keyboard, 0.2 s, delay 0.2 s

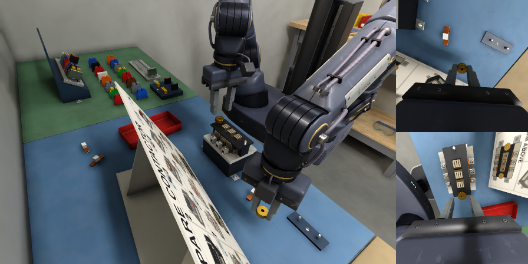R 80 331 544, 0 100 0, -88 0 -48, 38. L 158 417 282, 0 100 0, 78 0 -62, 23. Camera 479, 3 61 79, 100 -5 0

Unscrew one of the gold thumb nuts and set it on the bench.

R> f3 L> f4 x4
